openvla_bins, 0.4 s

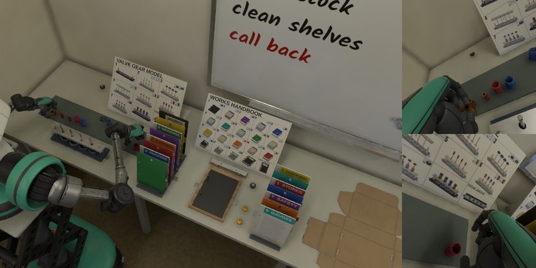R -325 26 1810, -3 59 81, 65 -60 46, 31, tips 16 15 108, 16 79 108, 7 43 74, -10 40 66, -21 39 59. L -748 -102 1863, 11 60 79, -33 78 -54, 2, tips 18 -33 107, 18 -56 109, 6 -44 63, -10 -42 57, -22 -41 51. Base. Camera 1576, 3 -60 -80

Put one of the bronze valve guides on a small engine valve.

128 128 128 128 128 128 83 128 128 128 128 128 128 128 128 128 128 128 128 128 128 128 162 153 89 126 137 142 0 128 128 128 128 128 128 128 128 128 128 127 127 128 128 128 128 128 128
